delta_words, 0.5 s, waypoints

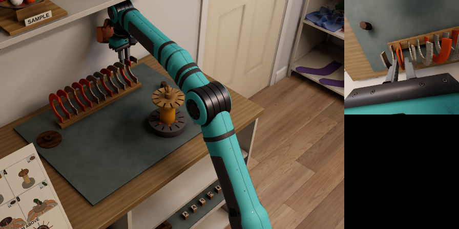R -162 1035 1525, 3 100 -3, -71 0 -70, 18. Base. Camera 1176, 2 65 76, 100 -3 0

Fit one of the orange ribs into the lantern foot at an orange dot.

R right 1 up 4 near 1 close 18 B500501500
